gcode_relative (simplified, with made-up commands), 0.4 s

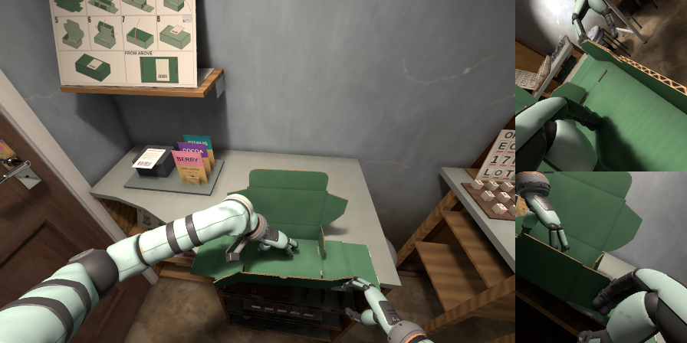R 342 -161 823, 29 44 -85, 94 4 34, 30, tips 12 18 104, 17 61 105, 4 61 106. L 442 12 814, 13 0 -99, -7 100 -1, 75, tips 13 5 105, 17 -83 106, 4 -84 105. Base. Head 8 34. Camera 147 12 1368, 74 11 -66, 14 -99 -2

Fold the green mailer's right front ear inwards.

T1 G91 G1 X24.8 Y9.7 Z7.0 A-0.3 B3.2 C0.1 S30.4
T2 G91 G1 X0.0 Y0.0 Z0.0 A0.0 B0.0 C0.0 S60.2
T2 M100 (index) 0.3 -0.3 -1.0
